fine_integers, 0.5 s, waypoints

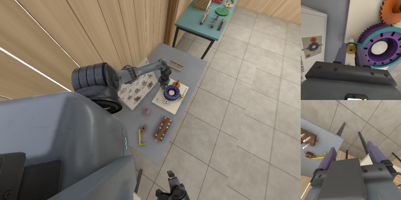R 254 -197 220, 0 0 -100, 0 -100 0, 94. L 379 527 86, 0 0 -100, 76 -65 0, 28. Base. Head 80 68. Camera 170 56 955, 6 37 -93, 98 -17 0
25351,-19681,21997,-31414,0,5,9400,37914,52702,8640,28495,13210,-14,2805,0,0,0,13967,11883

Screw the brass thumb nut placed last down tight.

25374,-19669,22007,-31416,0,1,9400,37906,52771,8631,30601,7084,-16,4305,3,2,0,13955,11883
